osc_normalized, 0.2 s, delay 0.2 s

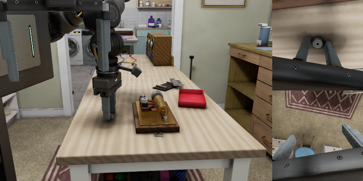R 501 -291 240, 0 0 -100, 71 71 0, 110. L 409 58 20, 0 0 -100, 5 -100 0, 35. Camera 700 -572 307, -29 91 -30, 95 31 0

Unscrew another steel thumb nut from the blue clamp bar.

[0.000, 0.000, 0.000, 0.000, 0.000, 0.000, -1.00, 0.007, -0.002, 0.139, 0.000, -0.002, -0.530, 0.37]
